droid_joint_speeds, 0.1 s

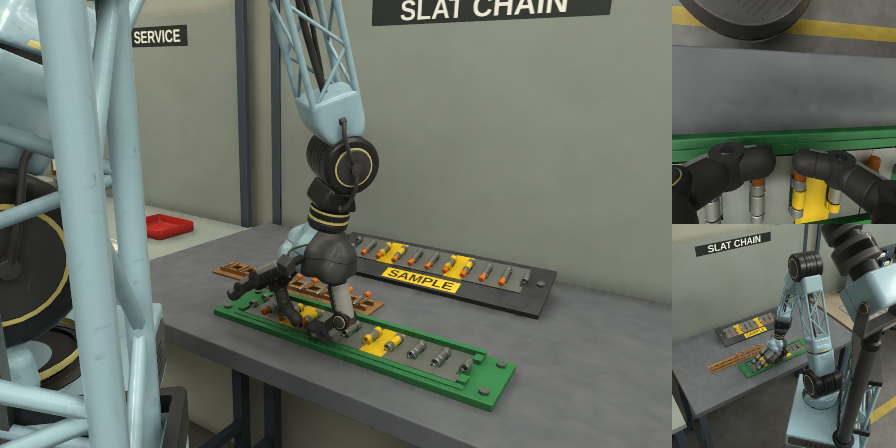R joints 53 22 0 137 26 27 -123, 351 -302 25, 12 17 -98, 68 70 21, 12, tips 0 -19 158, 30 124 157, 0 17 160, -30 125 157. Torso joints 504. Camera -375 -205 394, 95 -19 -26, -19 -98 2

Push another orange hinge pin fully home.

[-0.10, -0.17, -0.06, -0.04, -0.09, 0.18, 0.21, 0.90, 0.000, 0.000, 0.000, 0.000, 0.000, 0.000, 0.000, 0.000, 0.000, 0.000, 0.000, 0.000, -0.001]
